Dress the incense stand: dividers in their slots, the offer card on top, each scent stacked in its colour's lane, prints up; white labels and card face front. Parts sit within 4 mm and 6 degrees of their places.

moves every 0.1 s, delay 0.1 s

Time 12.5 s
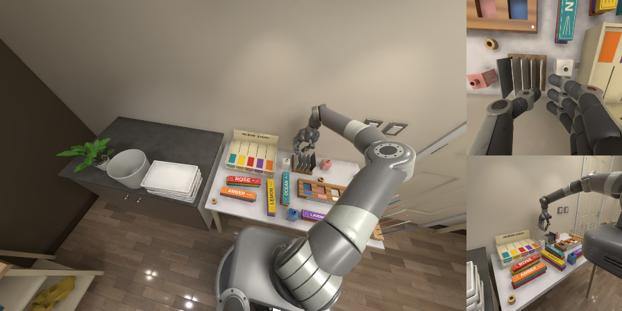C553 R610691412500600500403500523011t500482676i530516678m500516678r470516678e616593317

hold
R500503500
R500507500
R501518501
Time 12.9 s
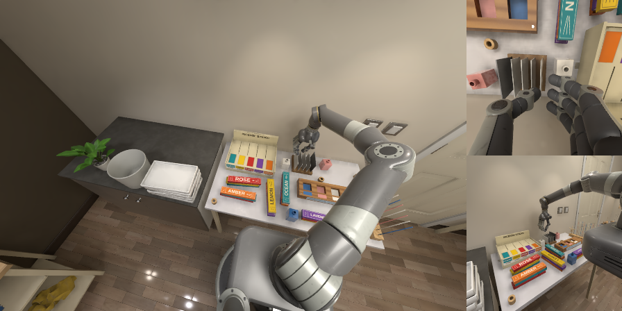C553 R610693412500600500403500522011t500482676i530516678m500516678r470516678e616594318

R502529502
R503534503500500499500
R503532503e499522507
R501525501500499500500e500519505
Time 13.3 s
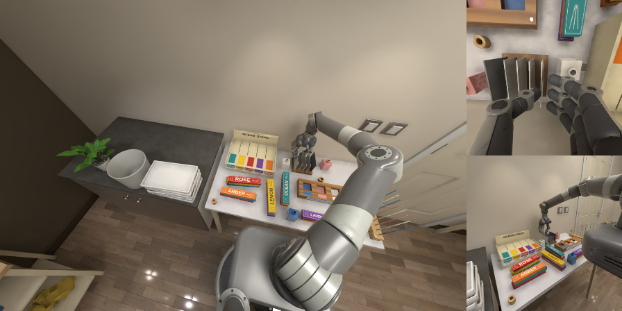C553 R611707413500600500403500523011t500482676i530516678m500516678r470516678e615602321

R500518501e500514503
R499512500
R498508500
R499505500
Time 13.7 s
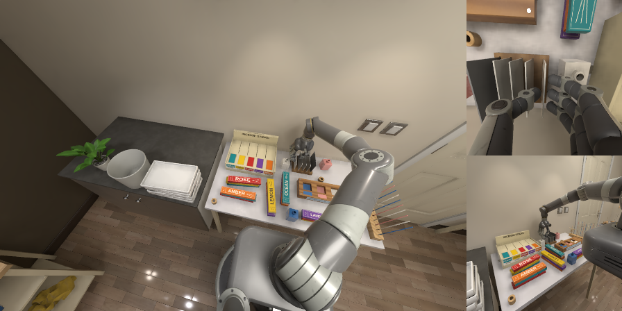C553 R611712413500600500402500522011t500482676i530516678m500516678r470516678e615606322

hold
hold
Rt500504500i500496500m500496500r500496500
Ri500495500m500495500r500495500
Rt500504500i500495500m500495500r500495500
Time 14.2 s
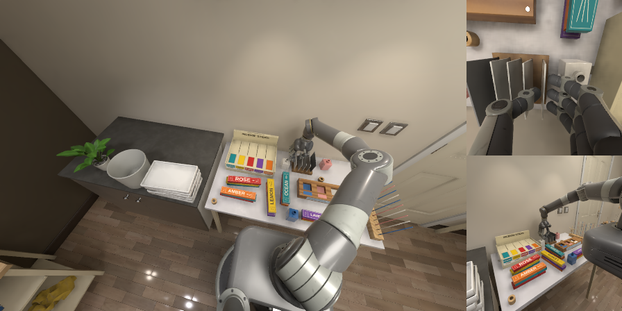C553 R610713413500600500402500522008t500483676i530515678m500515678r470515678e615607322

Rt500504500i500495500m500495500r500495500
R500500500t500504500i500495500m500495500r500495500
Rt500502500
Rt500504498i500499499m500499499r500499499
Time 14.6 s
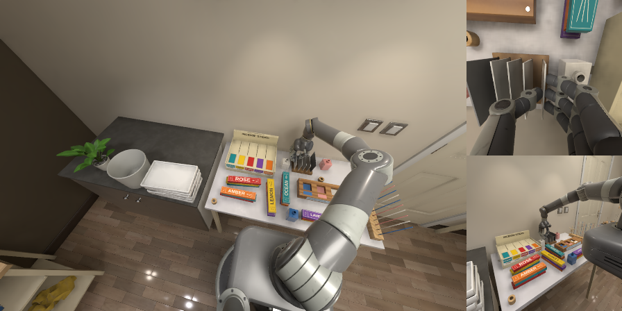C553 R610713413500600500402500522000t500486676i530509679m500509679r470509679e615607322

Rt500508496i500497498m500497498r500497498
Rt500511494i500496497m500496497r500496497
Ri500495498m500495498r500495498
Rt500510496i500494498m500494498r500494498
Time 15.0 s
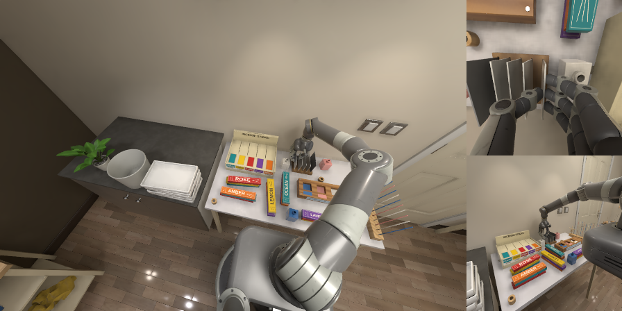C553 R610713413500600500402500522000t500487675i530509678m500509678r470509678e615607322

hold
hold
Ri500495498m500495498r500495498
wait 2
R501499500
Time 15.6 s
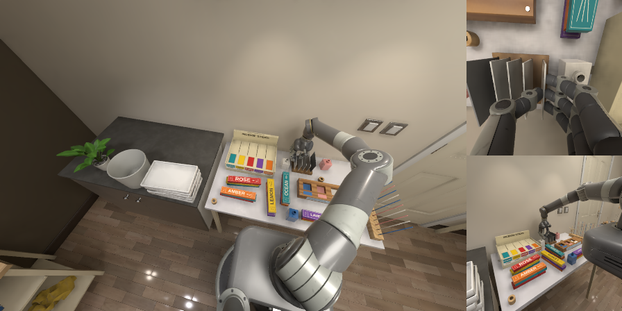C553 R610713413500600500402500522000t500487675i530509678m500509678r470509678e615607322

hold
hold
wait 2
R500498499
R499494500
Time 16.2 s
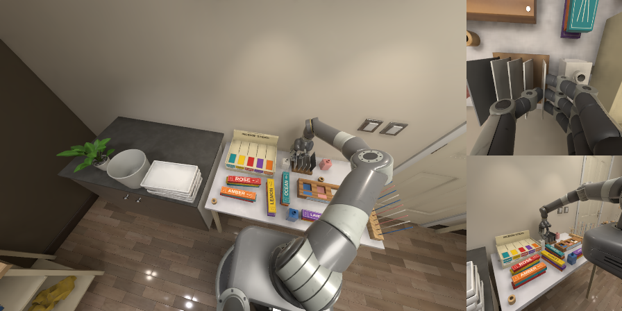C553 R611713413500600500402500522000t500487675i530509678m500509678r470509678e615607322

R499489500
R499483500
R499477500
R498468500
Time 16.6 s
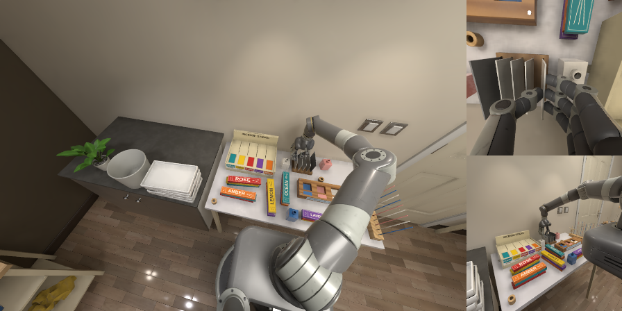C553 R610707413500600500402500522000t500487675i530509678m500509678r470509678e615602321

R498462500e499479496
R498463501e498481497
R498469500e498484497
R498480500
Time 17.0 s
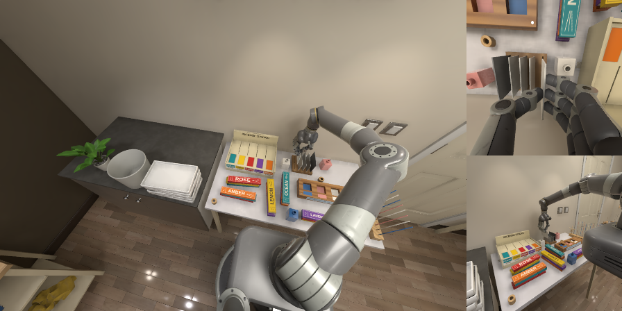C553 R610692413500600500402500522000t500487675i530509678m500509678r470509678e614593319

R500491500
hold
hold
hold
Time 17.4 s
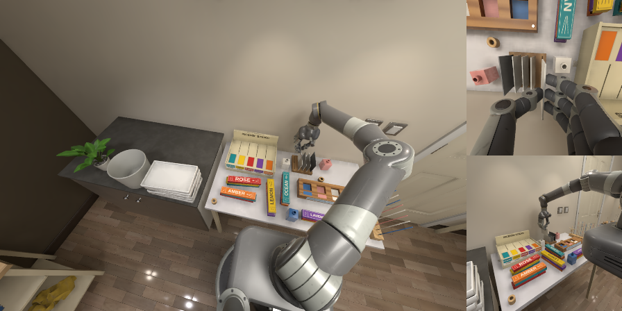C553 R609688413500600500402500522000t500487675i530509678m500509678r470509678e614592318

hold
R498500500
R495500501
R484499503
R471499505
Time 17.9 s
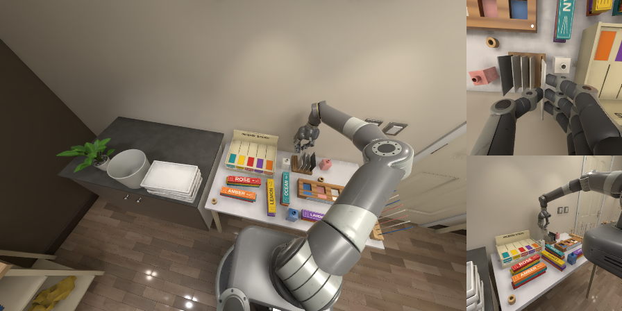C553 R608688414500600500402500522000t500487675i530509678m500509678r470509678e613592319

R455500507501500501500e490498509
R444500509e487500512
R439500510501500501500e483500515
R437500510501500502500e481501516
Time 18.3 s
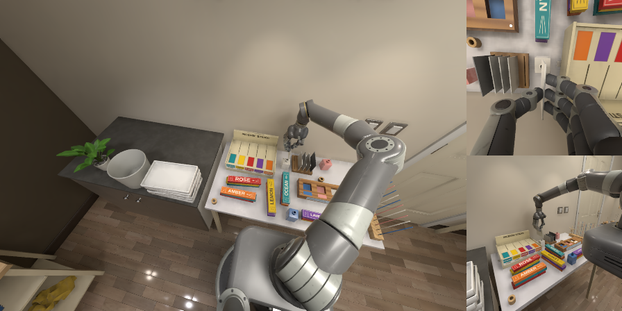C553 R590688417499600501402499522000t500487675i530509678m500509678r470509678e609591323

R437500510502500502500e479501517
R437500510502500502500e476501518
R436499511e472504520
R435500511501499502500e470506520
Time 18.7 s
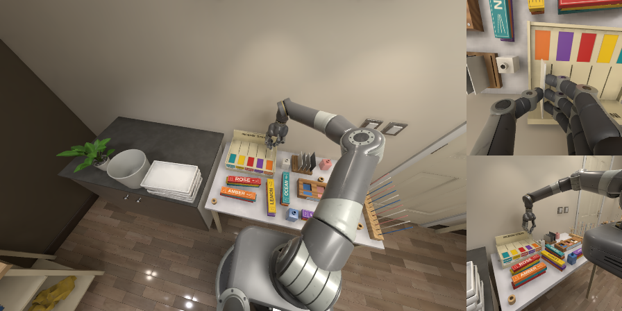C553 R558688422497600503403496522000t500487675i530509678m500509678r470509678e596592333

R436500510502499502500e469506520
R437500510502500502500e467507519
R438499510e464508518
R441500509501500502500e464508516
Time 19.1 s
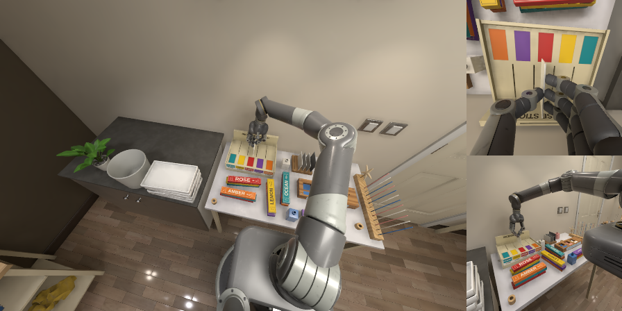C553 R530688426494600504403494521000t500487675i530509678m500509678r470509678e580595342

R452500508e469507512
R466500505501500501500e477505508
R481499503e488504504
R493499501e497502501
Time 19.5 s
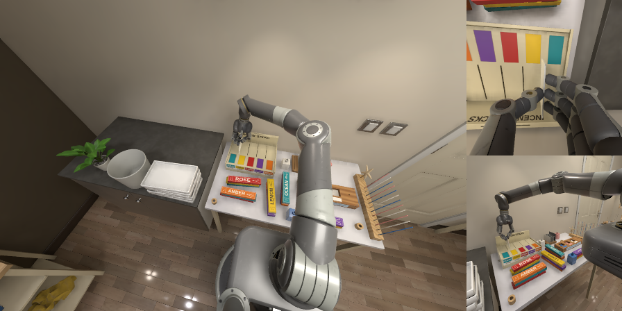C553 R512688429493600505403492521000t500487675i530509678m500509678r470509678e570597345

R499499500e500499500
hold
R500500500
hold
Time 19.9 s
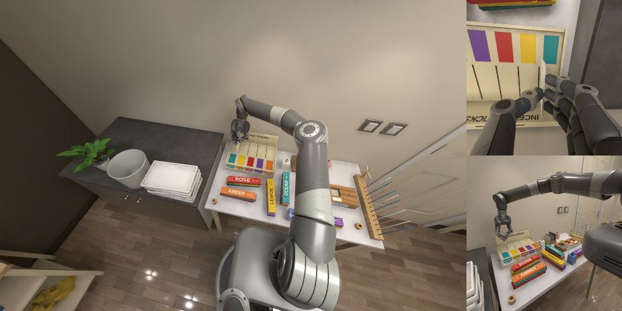C553 R510688429493600506403492521000t500487675i530509678m500509678r470509678e569598346

hold
hold
R500500501
R501501503
R503504508
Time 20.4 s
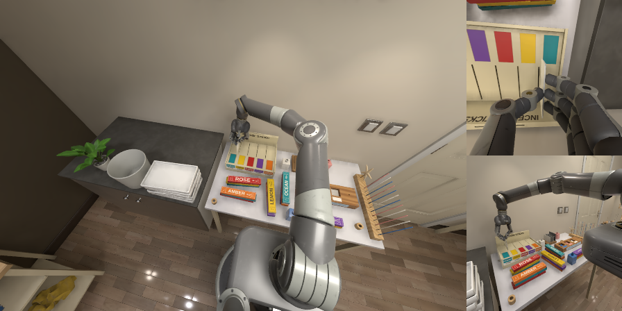C553 R510688430493600506403492521000t500487675i530509678m500509678r470509678e569598346

R506506514
R506509516500500501500
R506510514
R503507508
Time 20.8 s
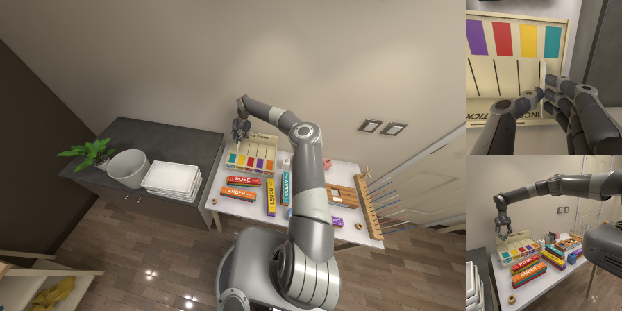C553 R512691436492600505403491521000t500487675i530509678m500509678r470509678e565603348

R501504503
R500501501
hold
R500500500
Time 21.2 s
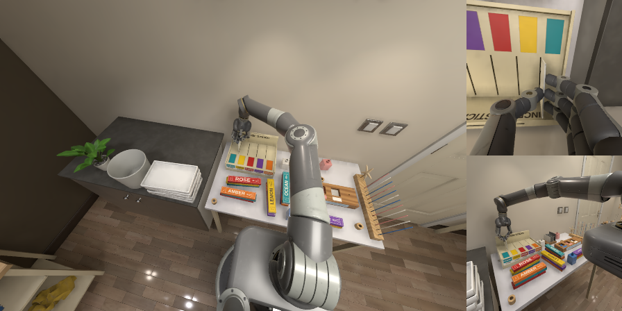C553 R512693437492600506403491521000t500487675i530509678m500509678r470509678e564604348

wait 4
R501500499
R502501499
R503501499
R502502499
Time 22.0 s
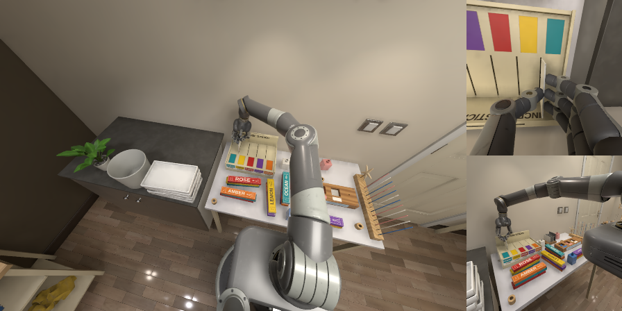C553 R513694437492600506403491521000t500487675i530509678m500509678r470509678e565604348

R501504499
R500506499
R500505499
R499503498
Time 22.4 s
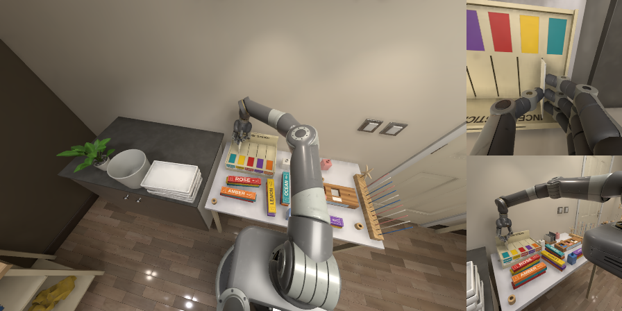C553 R513696437492600506403491521000t500487675i530509678m500509678r470509678e565605348

R499501497
R500501498499500500500
R500503500498500500500
R500504502496500501500
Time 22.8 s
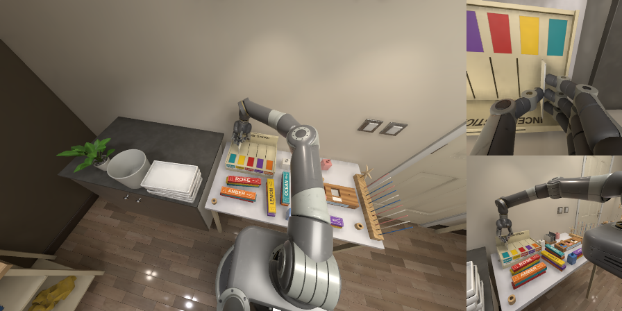C553 R513696436492600505403491521000t500487675i530509678m500509678r470509678e564605348

R500503502
hold
hold
hold
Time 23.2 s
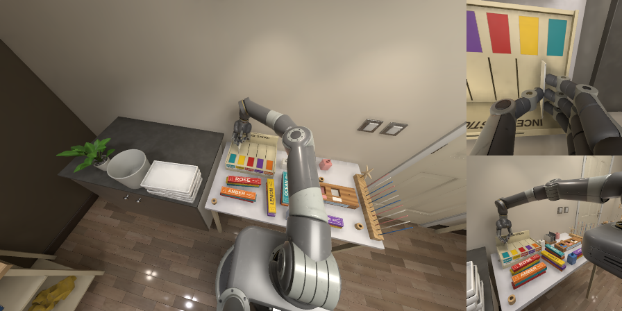C553 R513698437491600502403491522000t500487675i530509678m500509678r470509678e562607349

R501503500499500500500
R501505501
R500505501
R500503500t500508497i500496498m500496498r500496498
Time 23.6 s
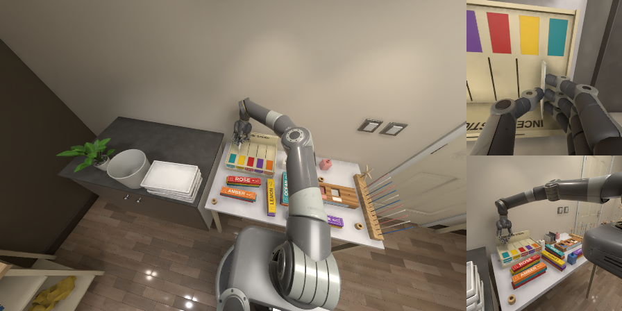C553 R513699437491600501403491521000t500487675i530509678m500509678r470509678e561609349

Rt500503499i500499499m500499499r500499499
Rt500499500i500501500m500501500r500501500
R500500500t500498500i500502500m500502500r500502500
Rt500496500i500503500m500503500r500503500
